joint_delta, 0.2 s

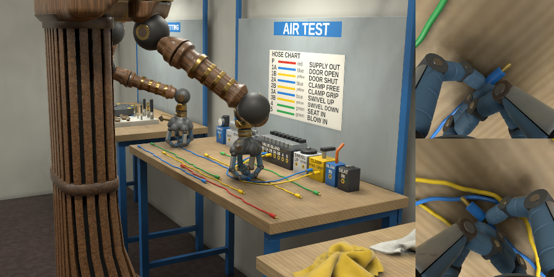R joints 52 58 -113 111 49 -93 -20, 516 -189 -1, -2 -17 -99, 2 98 -17, 0, tips 0 34 115, 17 -1 159, 0 -7 139, -9 0 157. L joints 82 68 -116 106 51 -78 -55, 518 507 -4, 0 17 -98, 0 98 17, 0, tips 0 -35 115, 12 0 157, 0 6 139, -11 -1 157. Torso joints 465. Base. Camera -643 -2087 628, 45 87 -20, 89 -46 0

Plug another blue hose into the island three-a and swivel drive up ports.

R502500496502489504504500t500499505i492501493m500495493r508500494 L500504504507503494502500t500501504i494500496m500506491r507500495 B500500500
